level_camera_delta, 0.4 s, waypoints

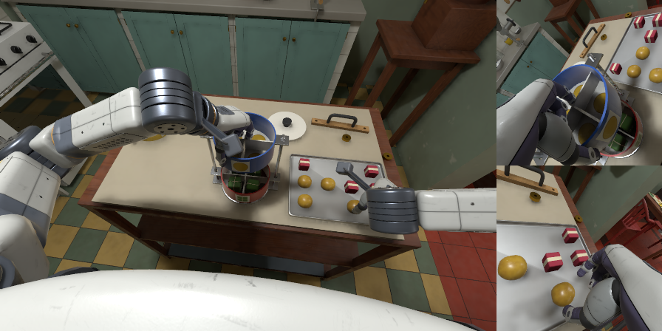R 306 527 238, -3 99 10, 78 -4 63, 31, tips 15 15 124, 15 79 126, 6 44 74, -10 41 66, -22 39 60. L -29 388 306, 0 100 2, -66 2 -75, 48, tips 16 -4 125, 15 -89 126, 6 -45 63, -10 -43 55, -22 -42 50. Base. Head 7 56. Camera 603, 0 83 56, 100 0 0

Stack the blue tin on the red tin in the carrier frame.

R500500500500500500499t500500500i500500500m500500500r500500500l500500500 L500568500500500500485t501484500i501517500m500500501r500500500l500500500 E501500
